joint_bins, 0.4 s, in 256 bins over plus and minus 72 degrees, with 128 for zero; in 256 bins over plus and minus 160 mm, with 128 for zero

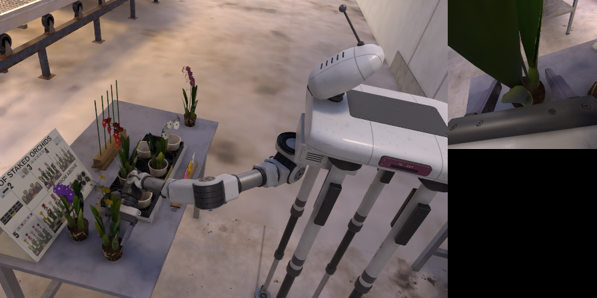R joints -53 99 119 90 131 96 -127, 788 321 92, 8 86 -50, 100 -9 0, 80. Torso joints 678. Base. Camera 376 998 1107, 9 -79 -61, -97 -20 13

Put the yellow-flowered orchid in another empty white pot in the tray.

127 127 129 126 129 126 129 93 128 128 128 128
